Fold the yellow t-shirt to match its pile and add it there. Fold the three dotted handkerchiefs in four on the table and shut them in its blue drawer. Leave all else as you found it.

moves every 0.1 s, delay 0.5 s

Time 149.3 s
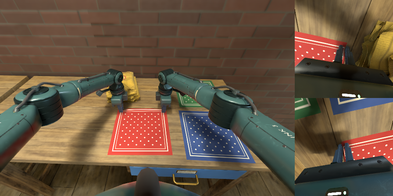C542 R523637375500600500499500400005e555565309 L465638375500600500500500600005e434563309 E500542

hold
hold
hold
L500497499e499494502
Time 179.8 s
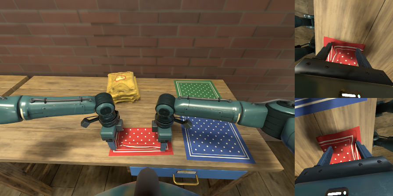C542 R514634328500600499499499400065e585569303 L466635329500600500501500600066e401558297 E500542

R496500501
R500502500 L500503500
R500505500 L500505500
R500507500 L500506500
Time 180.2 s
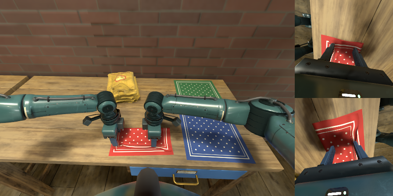C542 R506634330500600499499499400058e576569306 L467635331500600500501500600057e403558298 E500542

R500506499 L500506500
R500506499 L500506500
R500506500500500500506e500499500 L500506499500500500507
R500504499 L500504498
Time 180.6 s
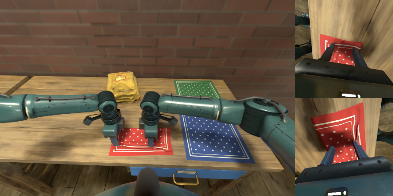C542 R505635331500600499499499400058e575570306 L467636331500600500501500600057e403559298 E500542

R501504497500500500507 L500503497499500500509
R501503496 L499503497
R501503496499500500506 L499503496500499500506
R501503496 L499503495
